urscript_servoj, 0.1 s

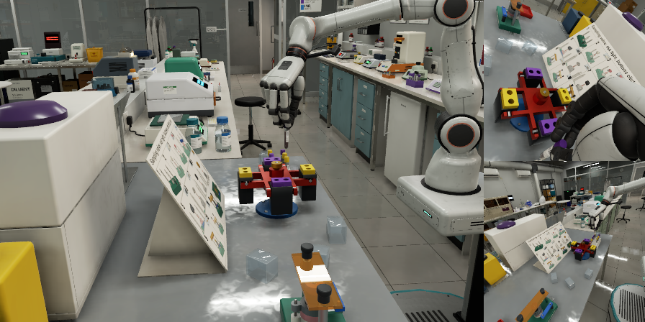R joints 23 2 101 16 77 -102, 566 -70 1071, 0 1 -100, 72 70 0, 5, tips 22 52 176, 33 77 177, 9 80 177, -14 59 80, -31 59 72. Torso joints 449. Base. Camera 839 1198 1374, -10 -94 -31, -99 11 -2
servoj([0.4006, 0.0417, 1.7690, 0.2798, 1.3512, -1.7761])
rq_move(245)
set_thumb([0.022, 0.052, 0.176])
set_index([0.033, 0.077, 0.177])
set_middle([0.009, 0.080, 0.177])
set_ring([-0.014, 0.059, 0.080])
set_little([-0.031, 0.059, 0.072])
set_torso([0.449])
set_base([0.000, 0.000, 0.0000])

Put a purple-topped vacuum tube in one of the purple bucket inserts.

servoj([0.3270, 0.0564, 1.6995, 0.2541, 1.3458, -1.6667])
rq_move(255)
set_thumb([0.022, 0.062, 0.172])
set_index([0.032, 0.073, 0.176])
set_middle([0.009, 0.076, 0.176])
set_ring([-0.015, 0.061, 0.080])
set_little([-0.030, 0.059, 0.072])
set_base([0.000, 0.000, -0.0001])
